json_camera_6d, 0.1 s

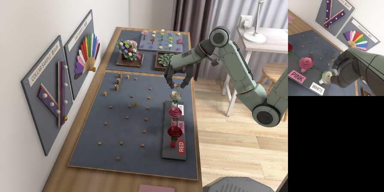R 143 -50 1090, -8 77 63, -99 -13 5, 23, tips 18 34 149, 31 76 150, 8 76 150, -13 51 69. Base. Camera 809, 4 -78 -63
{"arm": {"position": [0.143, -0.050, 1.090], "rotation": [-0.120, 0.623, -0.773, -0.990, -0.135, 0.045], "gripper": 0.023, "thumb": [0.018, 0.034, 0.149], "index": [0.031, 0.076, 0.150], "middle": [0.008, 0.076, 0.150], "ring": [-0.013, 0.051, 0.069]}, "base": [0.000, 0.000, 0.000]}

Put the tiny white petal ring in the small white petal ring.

{"arm": {"position": [0.144, -0.039, 1.096], "rotation": [-0.120, 0.623, -0.773, -0.990, -0.135, 0.045], "gripper": 0.008, "thumb": [0.020, 0.041, 0.148], "index": [0.030, 0.073, 0.149], "middle": [0.008, 0.073, 0.149], "ring": [-0.013, 0.050, 0.070]}, "base": [0.000, 0.000, 0.000]}
